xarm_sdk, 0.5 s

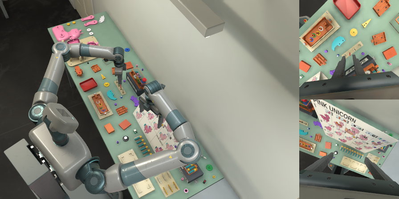R 505 -132 1111, 0 0 -100, 0 -100 0, 128. L 657 314 908, 0 0 -100, 71 70 0, 29. Base. Camera -99 -673 2421, 43 39 -81, 72 -70 4
right.set_servo_cartesian([505.4, -132.5, 1111.5, 180.0, 0.1, 0.0])
right.set_gripper_position(850)
left.set_servo_cartesian([657.3, 313.6, 907.7, -179.8, -0.1, 134.7])
left.set_gripper_position(190)
base.move(0.0, 0.0, 0.0)

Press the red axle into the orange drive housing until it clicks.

right.set_servo_cartesian([505.3, -132.3, 1111.5, 180.0, 0.1, 0.0])
left.set_servo_cartesian([659.5, 315.6, 881.7, -179.8, -0.1, 134.7])
left.set_gripper_position(110)
